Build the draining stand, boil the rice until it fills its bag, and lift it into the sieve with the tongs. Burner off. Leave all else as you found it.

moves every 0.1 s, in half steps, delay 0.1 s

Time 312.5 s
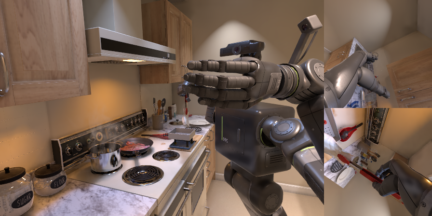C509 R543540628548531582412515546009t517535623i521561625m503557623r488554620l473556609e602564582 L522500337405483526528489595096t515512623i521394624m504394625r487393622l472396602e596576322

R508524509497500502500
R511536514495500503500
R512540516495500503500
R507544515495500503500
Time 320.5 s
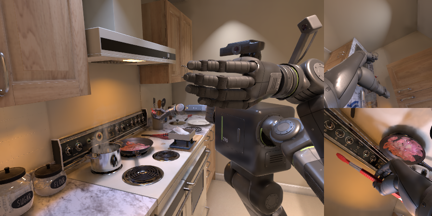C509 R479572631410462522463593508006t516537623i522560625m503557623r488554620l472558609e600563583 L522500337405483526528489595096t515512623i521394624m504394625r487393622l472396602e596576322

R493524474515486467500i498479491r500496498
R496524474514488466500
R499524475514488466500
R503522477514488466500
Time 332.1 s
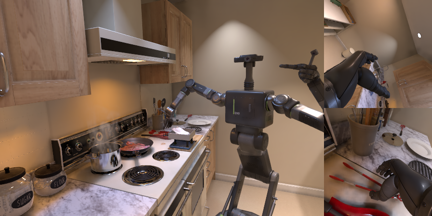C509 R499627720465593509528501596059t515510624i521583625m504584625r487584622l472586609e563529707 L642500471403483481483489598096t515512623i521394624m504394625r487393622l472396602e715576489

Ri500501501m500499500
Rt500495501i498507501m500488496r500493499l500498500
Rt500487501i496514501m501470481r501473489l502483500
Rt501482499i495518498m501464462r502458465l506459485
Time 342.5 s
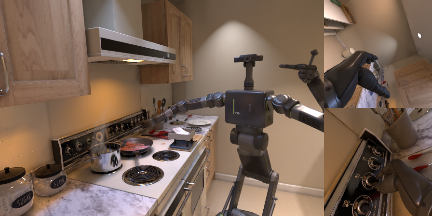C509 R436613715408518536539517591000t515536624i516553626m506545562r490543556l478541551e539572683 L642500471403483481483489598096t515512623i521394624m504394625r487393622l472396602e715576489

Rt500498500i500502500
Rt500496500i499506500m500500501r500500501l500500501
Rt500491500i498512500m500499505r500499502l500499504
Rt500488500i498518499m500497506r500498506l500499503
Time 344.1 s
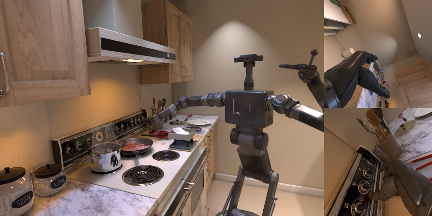C509 R454603706416525548552514584045t515506625i515588626m506544574r490540565l479539559e544564693 L642500471403483481483489598096t515512623i521394624m504394625r487393622l472396602e715576489

R546454472498520489500t500499500
R531468481499514491500
R515484491500508496500
hold
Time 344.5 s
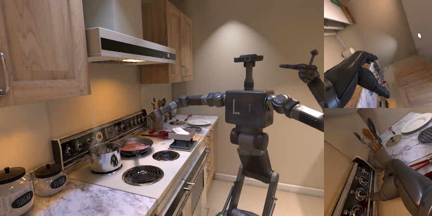C509 R463596702425532558563511577047t515504625i515589626m506544574r490540566l479539560e544561694 L642500471403483481483489598096t515512623i521394624m504394625r487393622l472396602e715576489

hold
hold
hold
hold
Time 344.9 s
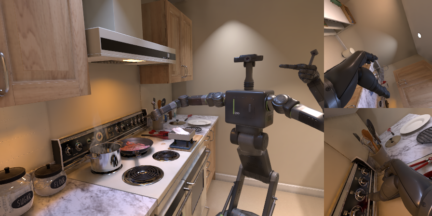C509 R463595702425532558564511576047t515504625i515589626m506544574r490540566l479539560e544561694 L642500471403483481483489598096t515512623i521394624m504394625r487393622l472396602e715576489

R502496499
hold
R503498501
hold
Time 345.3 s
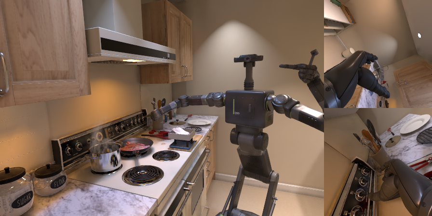C509 R463595702425532558564511576047t515504625i515589626m506544574r490540566l479539560e544561694 L642500471403483481483489598096t515512623i521394624m504394625r487393622l472396602e715576489

hold
hold
hold
hold
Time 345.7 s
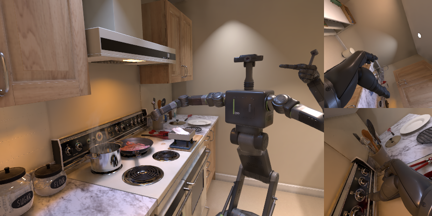C509 R463595702425532558564511576047t515504625i515589626m506544574r490540566l479539560e545561694 L642500471403483481483489598096t515512623i521394624m504394625r487393622l472396602e715576489

hold
hold
hold
hold
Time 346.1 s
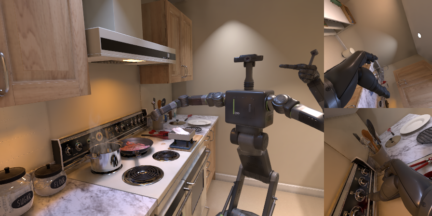C509 R463595702425532558564511576047t515504625i515589626m506544574r490540566l479539560e545561694 L642500471403483481483489598096t515512623i521394624m504394625r487393622l472396602e715576489

hold
hold
hold
hold
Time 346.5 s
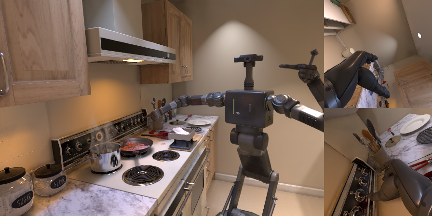C509 R463595702425532558564511576047t515504625i515589626m506544574r490540566l479539560e545561694 L642500471403483481483489598096t515512623i521394624m504394625r487393622l472396602e715576489

hold
hold
hold
hold
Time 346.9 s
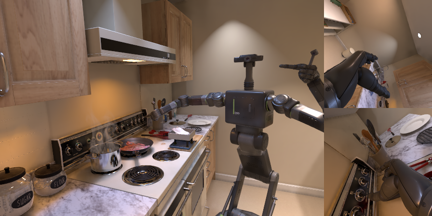C509 R463595702425532558564511576047t515504625i515589626m506544574r490540566l479539560e545561694 L642500471403483481483489598096t515512623i521394624m504394625r487393622l472396602e715576489

done
